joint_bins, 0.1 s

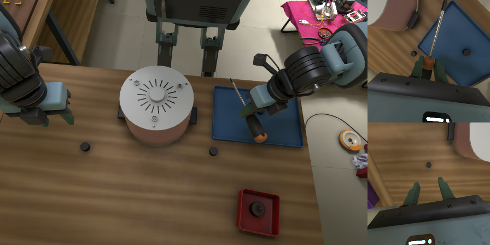R joints 116 53 -89 98 -87 94 -145, 514 -301 211, 0 0 -100, -17 98 0, 46. L joints 116 53 -101 123 92 -67 94, 413 169 145, 2 -27 -96, -43 86 -25, 26. Torso joints 445. Base. Camera 718 -32 730, -40 4 -92, -7 100 7

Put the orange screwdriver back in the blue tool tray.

121 128 126 128 122 120 128 108 129 130 124 130 123 127 150 29 127 128 128 128
